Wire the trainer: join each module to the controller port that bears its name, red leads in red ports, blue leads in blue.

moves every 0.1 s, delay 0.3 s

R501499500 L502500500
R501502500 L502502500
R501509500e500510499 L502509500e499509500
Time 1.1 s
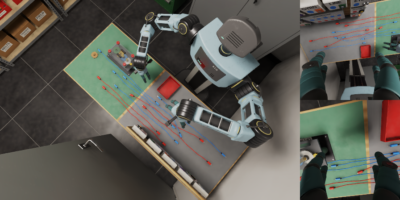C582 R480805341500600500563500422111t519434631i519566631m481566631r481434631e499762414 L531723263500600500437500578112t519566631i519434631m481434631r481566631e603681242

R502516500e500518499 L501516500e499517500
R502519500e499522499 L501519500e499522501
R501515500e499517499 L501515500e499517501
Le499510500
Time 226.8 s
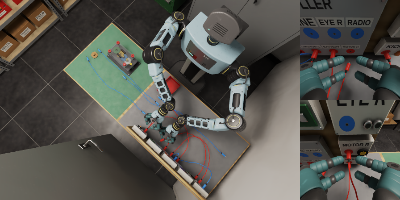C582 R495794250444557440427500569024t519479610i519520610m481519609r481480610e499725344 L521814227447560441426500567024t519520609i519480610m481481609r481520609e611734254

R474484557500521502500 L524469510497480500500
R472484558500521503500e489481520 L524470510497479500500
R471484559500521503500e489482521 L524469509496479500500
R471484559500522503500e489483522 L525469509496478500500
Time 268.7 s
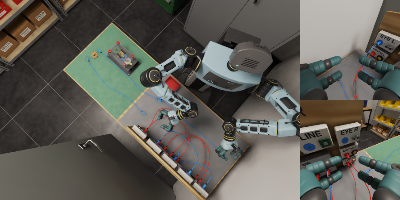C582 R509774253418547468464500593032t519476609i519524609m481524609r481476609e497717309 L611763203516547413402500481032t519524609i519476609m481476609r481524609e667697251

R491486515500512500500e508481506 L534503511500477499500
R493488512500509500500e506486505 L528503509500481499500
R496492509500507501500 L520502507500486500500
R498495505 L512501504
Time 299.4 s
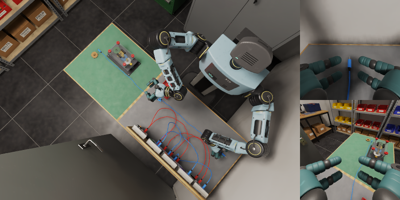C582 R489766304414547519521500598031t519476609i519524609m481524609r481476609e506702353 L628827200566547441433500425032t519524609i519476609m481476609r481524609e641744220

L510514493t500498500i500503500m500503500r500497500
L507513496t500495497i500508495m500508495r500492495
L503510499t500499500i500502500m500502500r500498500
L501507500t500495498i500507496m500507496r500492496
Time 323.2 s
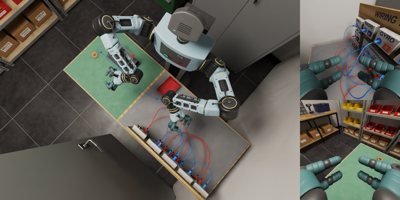C582 R424766320412547504504500600032t519476609i519524609m481524609r481476609e439698369 L542765245542547422412501453032t519524609i519476609m481476609r481524609e590707270

B502474500
B502483500
B501491500
hold
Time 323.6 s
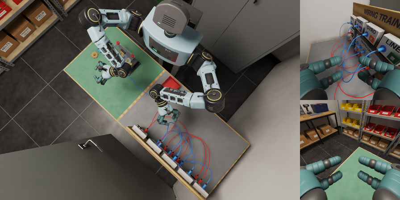C582 R408766328412547504504501600032t519476609i519524609m481524609r481476609e422698377 L527765253542547422412501453032t519524609i519476609m481476609r481524609e573707279

hold
hold
hold
hold
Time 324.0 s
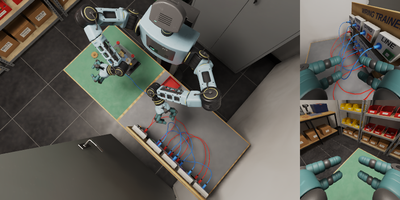C582 R406766329412547504504500600032t519476609i519524609m481524609r481476609e418698380 L524765254542547422412501453032t519524609i519476609m481476609r481524609e569707281

hold
hold
hold
L497506506499497501500t500502501i500499501m500498501r500501501e487498501
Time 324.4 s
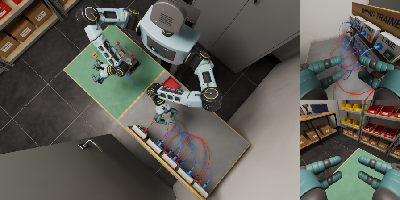C582 R406766329412547504504500600032t519476609i519524609m481524609r481476609e418698380 L524765254542547422412501453032t519524609i519476609m481476609r481524609e569707281

L492514512499494501500t500513510i500486511m500486511r500514511e472495503
L485525520498490502500t500520520i500479522m500478522r500521522e452493508
L480533526498487502500t500517519i500481519e438496512
L477539531497485503500e434509511
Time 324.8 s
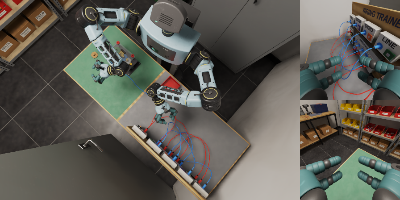C582 R406766329412547504504500600032t519476609i519524609m481524609r481476609e418698380 L524767255543547423412500452034t519525610i519475610m481475610r481525610e568707281

L476542534497484503500t500503504e434518513
L475544535497483504500t500501501e438526514
L475544536497483504500e444533514
L475545536497483504500e451540513
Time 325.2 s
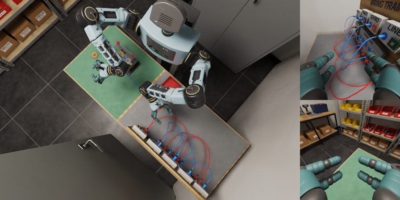C582 R406766329412547504504500600032t519476609i519524609m481524609r481476609e418698380 L517778263553545428421496439074t519545631i519454630m481454630r481545630e549706284

L475545536497483504500e457545513
L475545535497483504500e462547515
L476545534497483504500e466548518
L480545530498485504500e474549516
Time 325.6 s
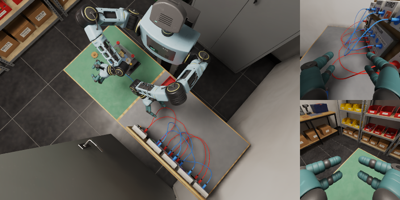C582 R406766329412547504504500600032t519476609i519524609m481524609r481476609e418698380 L508793275565545439435491424076t519545631i519454631m481454631r481546631e528716289

L485543524498488504500e482547513
Re500501499 L493540515499492503500e490539510
L500535507499495502500
L504526501
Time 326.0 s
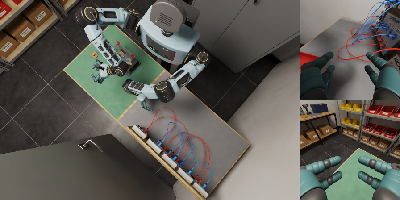C582 R406766329412547504504500600032t519476609i519524609m481524609r481476609e418698380 L500809287575545451452486414076t519545631i519454631m481454631r481546631e516733294

L505517499
L504509499
hold
hold
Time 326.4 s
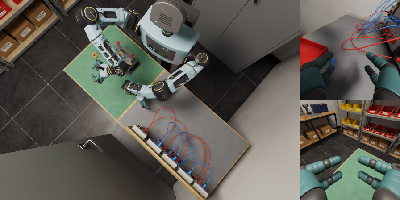C582 R406766329412547504504500600032t519476609i519524609m481524609r481476609e418698380 L499820289577546455458484411076t519545631i519454631m481454631r481546631e513745297

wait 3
L502499499
hold
hold
L502500500
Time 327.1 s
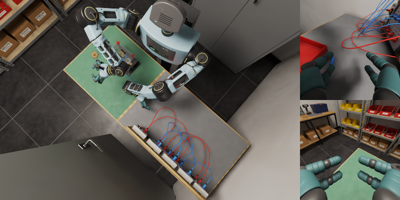C582 R406766329412547504504500600032t519476609i519524609m481524609r481476609e418698380 L500822289576546455457484411076t519545631i519454631m481454631r481546631e513746297

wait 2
L506505504
L511511508500501501500
L515516510
L516518510500502500500
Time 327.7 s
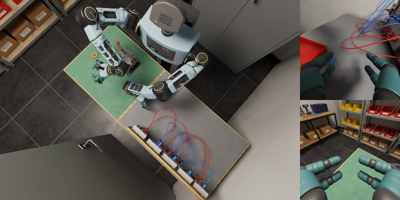C582 R406766329412547504504500600032t519476609i519524609m481524609r481476609e418698380 L500822289576546455457484411076t519545631i519454631m481454631r481546631e513746297

L512517508
L507514505
L503510502e504511499
L500507498e505510498
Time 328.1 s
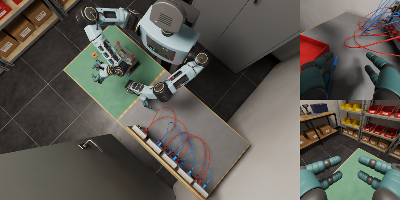C582 R406766329412547504504500600032t519476609i519524609m481524609r481476609e418698380 L504827291576546454456483412076t519545631i519454631m481454631r481546631e514749296

L497504490
L493502484
L492500481500500501500m500502500
L493499484t500497497i500504496m500506498r500496495
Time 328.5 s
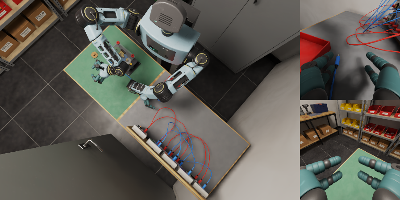C582 R406766329412547504504500600032t519476609i519524609m481524609r481476609e418698380 L505831292576546453456484412076t519545631i519454631m481454631r481546631e515752296

L497494491500500501500t500488487i500514485m500514487r500486484
L502489501502499500500t500484482i500517482m500516484r500484482
L508488512506496498500t500487485i500513485m500514484r500487485
L513490519509493496500t500492489i500509489m500510488r500491489
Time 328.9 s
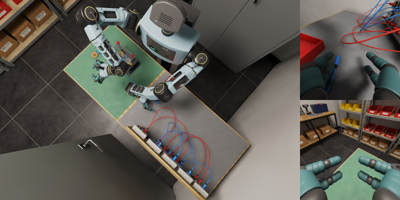C582 R406766329412547504504500600032t519476609i519524609m481524609r481476609e418698380 L502831287576547454456484412074t519545631i519455631m481453631r481545630e515754296

L514494520511492495500t500499499i500501498m500503497r500501500
L511497516510493495500t500494497i500510495m500510496r500490496
L507498510t500497498i500502498m500502498r500497498
L504499505t500499497r500499497
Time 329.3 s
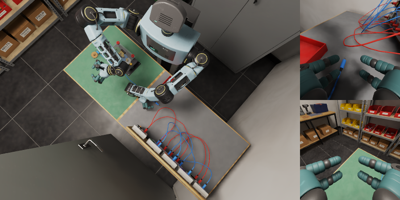C582 R406766329412547504504500600032t519476609i519524609m481524609r481476609e418698380 L504828289578548459459490409039t519527612i519472613m481471614r481527612e516752294

Lt500500499i500500499m500498500r500500498
Li500499499m500500498r500501499
Lm500501499
hold
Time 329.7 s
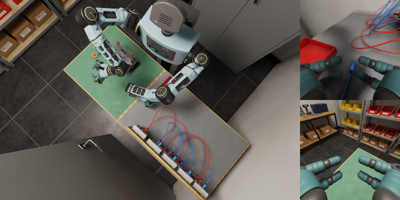C582 R406766329412547504504500600032t519476609i519524609m481524609r481476609e418698380 L507827294582547468464500407031t519524609i519476610m481476611r481523610e518752293

L503503499500503500500t500495500i500505500m500504499r500495500
L507508496500508500500
L510512494500512500500t500495500i500505500m500505500
L512515492500515500500t500495500i500505500m500505500r500495500e500500500
L510515493500513500500i500504500m500505500e498501502
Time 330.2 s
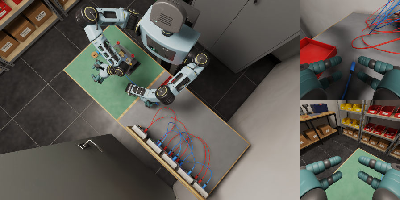C582 R406766329412547504504500600032t519476609i519524609m481524609r481476609e418698380 L507828294582547467463500407027t519521609i519478609m481477609r481522609e518753293

L507514496500509500500t500498498i500503498m500503498r500497498
L504511499t500494496i500509495m500509495r500491495
L502509500t500500501i500501500m500501500r500499500
L501506500t500501502i500499502r500501502
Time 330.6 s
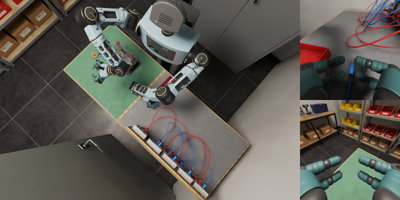C582 R406766329412547504504500600032t519476609i519524609m481524609r481476609e418698380 L510833291576547455449500414016t519516609i519483609m481483609r481517609e518753293

Lt500503502
hold
Lt500495500i500504500m500504501r500496501
Lt500495500i500505500
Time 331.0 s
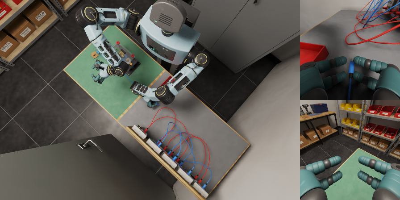C582 R406766329412547504504500600032t519476609i519524609m481524609r481476609e418698380 L511836290575547453447500415013t519515609i519486608m481485608r481514608e518755294

Lt500495500i500505500r500496501
Lt500495500i500505500m500504500r500496500
Lt500495500i500505500m500505500r500495500
Lt500495500i500505500
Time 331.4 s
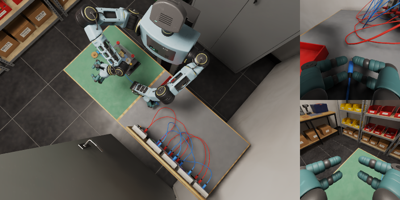C582 R406766329412547504504500600032t519476609i519524609m481524609r481476609e418698380 L510835290575547453447500415007t519511609i519488609m481488609r481512609e518755294

Lt500500499i500500499m500501500r500499500
L502501500t500495496i500508494m500509494r500491494
Lt500489490i500517484m500518484r500482484
Lt500484484i500523474m500524473r500476473
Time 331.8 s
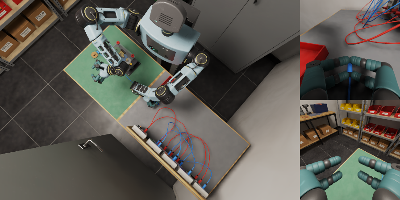C582 R406766329412547504504500600032t519476609i519524609m481524609r481476609e418698380 L510835291575547453447500415000t519506609i519493609m481490609r481509609e518755294

L502500500t500484483i500522473m500525470r500475470
L502495500t500484484i500522474
L502487500
L503474497500501500500t500485485
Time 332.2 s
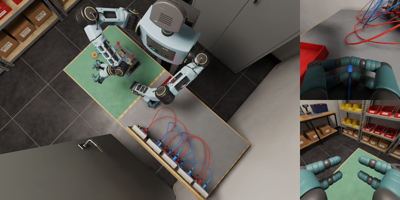C582 R406766329412547504504500600032t519476609i519524609m481524609r481476609e418698380 L510835290575547453447500415000t519504607i519496607m481491609r481509609e518755294

L505462494500502500500
L509454484500504499500
Re500501499 L514451475500507499500e519456481
L518451467500509499500e525452481
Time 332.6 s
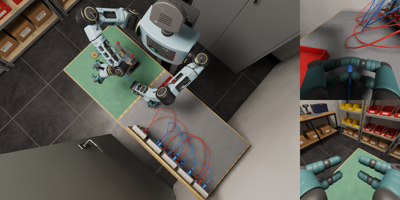C582 R406766329412547504504500600032t519476609i519524609m481524609r481476609e418698380 L511830290574547453446500416000t519504607i519496607m481491609r481509609e518752292

L520451462500510500500e530450483
L521452461500510500500
L521452460499510499500
L521452461499511499500
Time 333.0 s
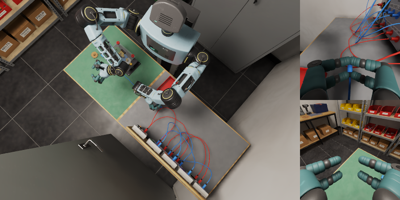C582 R406766329412547504504500600032t519476609i519524609m481524609r481476609e418698380 L515814281570548447439500421000t519504607i519496607m481491609r481509609e525737286

L521452461499511499500
L521452461499511499500
L521452461499511499500
L521452461499511499500
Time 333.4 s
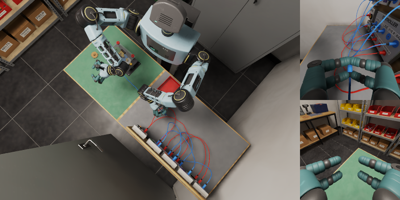C582 R406766329412547504504500600032t519476609i519524609m481524609r481476609e418698380 L522798267562548438430500429000t519504607i519496607m481491609r481509609e538721281

L521453461500511500500e551469510
L520454462500510500500
L518456465499510500500
L514465472499508500500e541492507
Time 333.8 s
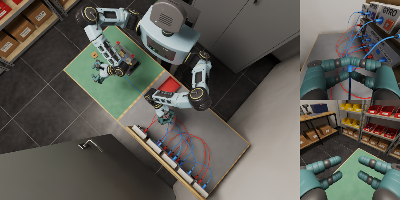C582 R406766329412547504504500600032t519476609i519524609m481524609r481476609e418698380 L529781253554547430421500439000t519504607i519496607m481491609r481509609e555708281

L510475481499506499500e532502502
L506486490e519506499
hold
L501497499
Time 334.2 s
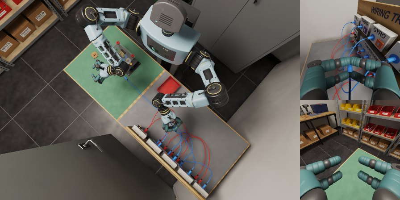C582 R406766329412547504504500600032t519476609i519524609m481524609r481476609e418698380 L534768241546548425415500448000t519504607i519496607m481491609r481509609e572701285

hold
hold
hold
hold
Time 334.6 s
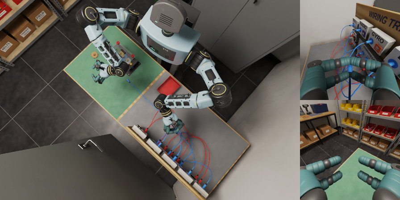C582 R406766329412547504504500600032t519476609i519524609m481524609r481476609e418699380 L535765239545547424414501450000t519504607i519496607m481491609r481509609e578702285

hold
L500500502
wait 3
R507507501500503500500
R516515501500506500500
R527527500500510500500 L500500501
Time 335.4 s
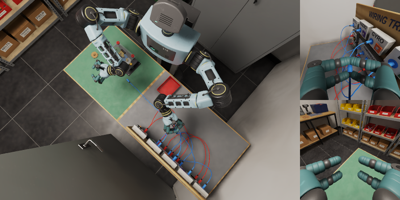C582 R406766329412547504504500600032t519476609i519524609m481524609r481476609e418699380 L535765239545547424414501449000t519504607i519496607m481491609r481509609e577702285

R535536500500513500500
R542543500500516500500e526524444
R545546501500518500500e534526444
R547548501500518500500e535532448
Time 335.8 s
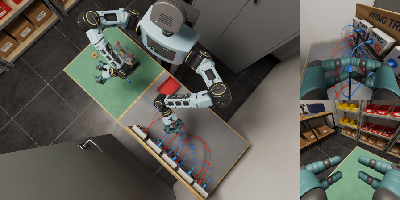C582 R410770329412547509510500599032t519476609i519524609m481524609r481476609e420701373 L535765239545547424414501449000t519504607i519496607m481491609r481509609e577702285

R548548502500518499500e531540455
R548548501500518499500e528546461
R547549501499518499500e527549467
R547549501499518499500e528552472
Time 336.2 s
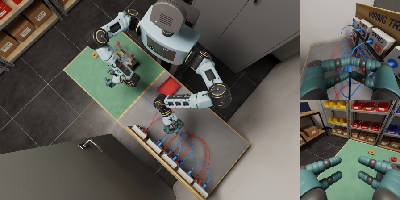C582 R425786329415546526530500595032t519476609i519524609m481524609r481476609e430710354 L535765239545547424414501449000t519504607i519496607m481491609r481509609e577702285

R546549501499518499500e529550478
R541548502500517499500e526551484
R533547503499514499500e520550490 Le499501499
R521544506499510499500
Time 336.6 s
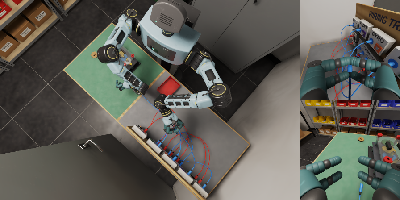C582 R442802329423546544550500587032t519476609i519524609m481524609r481476609e440726342 L535765239545547424414501449000t519504607i519496607m481491609r481509609e577702285

R510538507499506499500
R502529507
R498519506
R497510504
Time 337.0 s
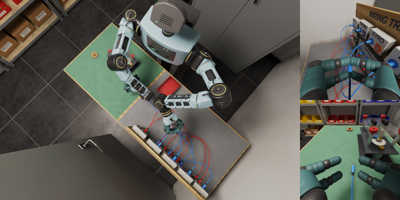C582 R454818330432546557564500577032t519476609i519524609m481524609r481476609e448743337 L535765239545547424414501450000t519504607i519496607m481491609r481509609e577702285

R498504502
hold
hold
hold
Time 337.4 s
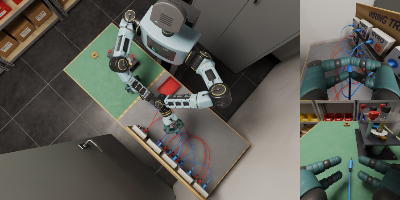C582 R455827332434546559566500575032t519476609i519524609m481524609r481476609e449750338 L535765239545547424414501449000t519504607i519496607m481491609r481509609e577702285

R496504505t500505500i500495500m500495500r500505500
R491510509500501499500
R488514512t500505500i500495500m500495500r500505500
R488516512t500505500i500495500m500495500r500505500
R491515509t500502499i500496498m500496498r500504498
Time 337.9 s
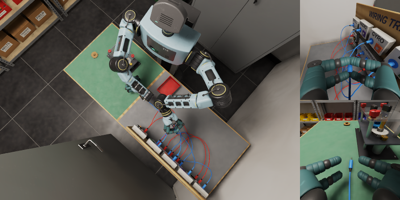C582 R454827332434547558566500575030t519477609i519523609m481523609r481477609e449750338 L535765239545547424414501449000t519504607i519496607m481491609r481509609e577702285

R495513506t500508495i500487492m500487492r500512492
R498510503t500503499i500496498m500496498r500504498
R499507502t500506497i500491495m500491495r500509495
R500505501t500497503i500505504m500505504r500496504
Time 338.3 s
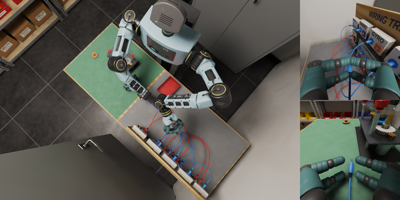C582 R451832336434547559567499574017t519483609i519517609m481517609r481483609e446753339 L535765239545547424414501449000t519504607i519496607m481491609r481509609e577702285

R500502501
Rm500507505r500494505
hold
Rt500505501i500496501m500496502r500503502
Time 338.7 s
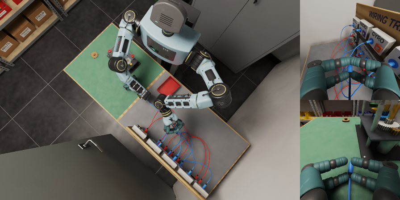C582 R450835336434547559567499574005t519488606i519509605m481509605r481490605e446755339 L535765239545547424414501449000t519504607i519496607m481491609r481509609e577702285

Rt500505500m500496501r500504501
Rt500505500m500495501r500504501
Rt500505500i500495500m500495500r500505500
Rt500505500i500495500m500495500r500505500
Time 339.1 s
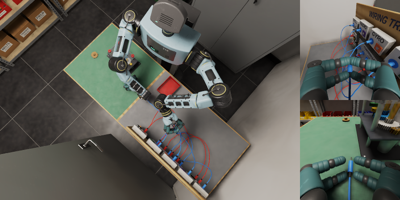C582 R450835336434547559567500574013t519485609i519515609m481514609r481486608e446755339 L535765239545547424414501449000t519504607i519496607m481491609r481509609e577702285

Rt500505500i500495500m500500499r500500499
Rt500502499i500497499m500496498r500503498
Rt500508494i500488491m500486490r500513490
Rt500513486i500480479m500478479r500522480
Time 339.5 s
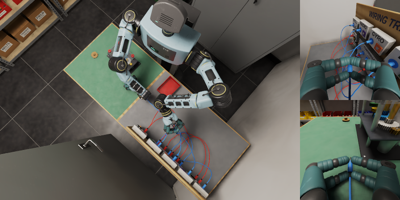C582 R450835336435547559567500575000t519492609i519508609m481510610r481490610e446755339 L535765239545547424414501449000t519504607i519496607m481491609r481509609e577702285

Rt500517482i500477471m500474470r500526470
R499498501t500516483m500474469
R499493502t500515485i500478473
R498482502m500474468r500525468 L499498502
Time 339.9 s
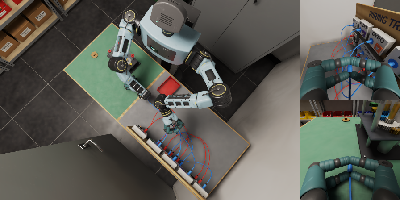C582 R450835336435547559567499575000t519496607i519505608m481509609r481491609e446755339 L535765239545547424414501449000t519504607i519496607m481491609r481509609e577702285

R497469501500499500500 L499498503
R491458500500496500500t500515485 L498498505
R483452499500492500500 L496498508
R474448498500489501500 L494497511500501500500
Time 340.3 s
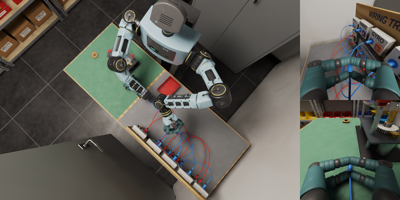C582 R450832336434547559567499575000t519496607i519505607m481509610r481491610e445753339 L535765239545547424414501449000t519504607i519496607m481491609r481509609e577702285

R468448497500487501500e480452511 L492496512
R466448497500485501500 L491496513
R465448497501484501500 L491496514500501501500
R465448496501484501500e486448522 L491496514
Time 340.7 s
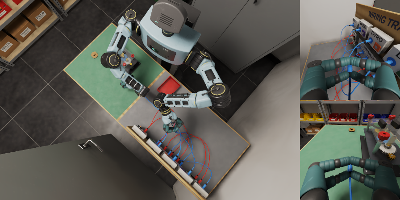C582 R444816335429548552559500581000t519496607i519505607m481509610r481491610e438741341 L534765241545547424413501450000t519504607i519496607m481491609r481509609e576702285

R465449496501484501500e491445525 L491495514500501500500
R465449496500485501500e491447530 L492496513500501500500
R466449496500485500500e487454536 L492496513
R466449496500485500500e485459541 L491496513500501500500
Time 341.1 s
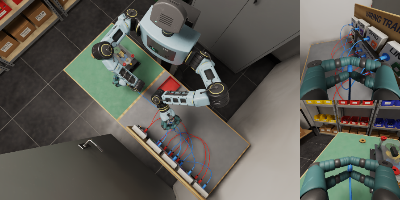C582 R432798333421548538543500590000t519496607i519505607m481509610r481491610e432723347 L531764245543547423413500451000t519504607i519496607m481491609r481509609e574701285

R466449496500484501500 L491496514500501500500
R466450497500484501500 L491496513
R467451497500485501500 L492496513499501500500
R472457497500487501500 L493497511
